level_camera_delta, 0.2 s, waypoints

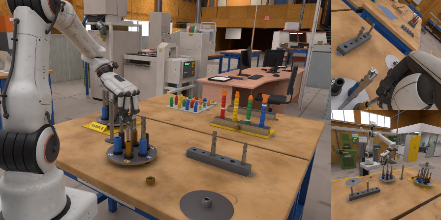R -141 336 1018, 5 100 -3, 88 -5 -48, 0, tips 21 54 176, 33 72 177, 8 76 178, -14 61 79, -31 60 72. Base. Camera 539, 1 28 96, 100 -3 0

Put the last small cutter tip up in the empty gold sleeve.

R501502500t499511496i499496499m500494497r500500500l501500501 B500500500
